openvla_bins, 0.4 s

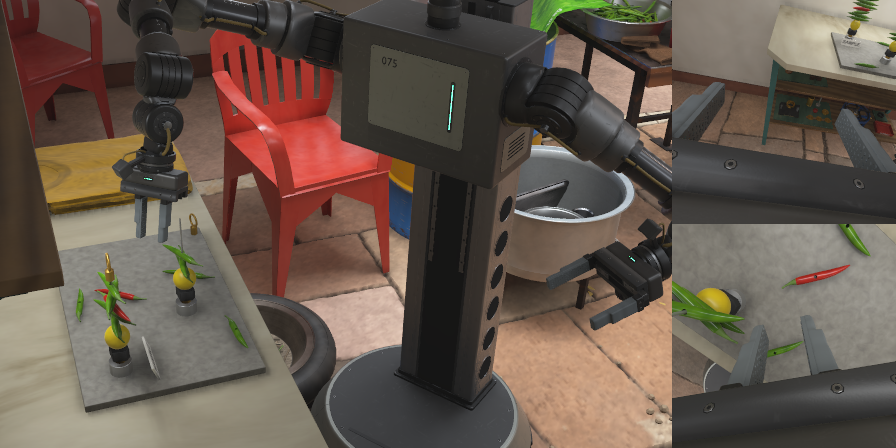R -334 16 1706, -11 95 29, -94 -19 27, 34. L 371 119 1456, -89 42 -16, -36 -45 82, 110. Camera 1040, 2 -86 -52

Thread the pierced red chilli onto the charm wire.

117 143 132 128 179 158 78 128 128 128 128 128 128 255
